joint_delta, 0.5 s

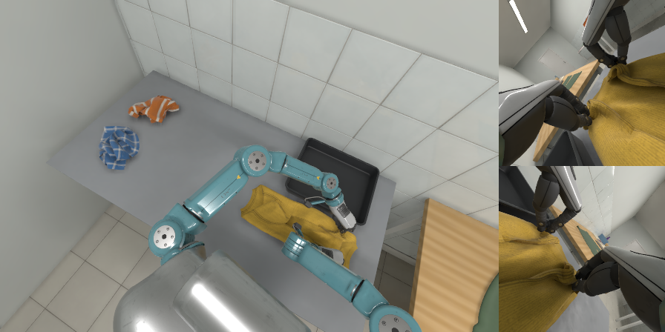R joints 122 -1 -116 106 73 -110 143, 503 -79 849, 14 -30 -94, 71 -63 31, 0, tips 16 41 125, 22 54 126, 5 47 124. L joints 117 16 -125 69 -2 33 89, 629 -20 849, 14 -30 -94, -3 95 -31, 0, tips 16 -40 125, 22 -52 126, 4 -46 123. Torso joints 166. Base. Camera 175 56 1692, 33 35 -88, 81 -58 7

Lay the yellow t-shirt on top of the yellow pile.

R507572523532508571489500t504539478i497474486m501488493 L527415446411457578613500t504461477i495530484m502509494 B500500500
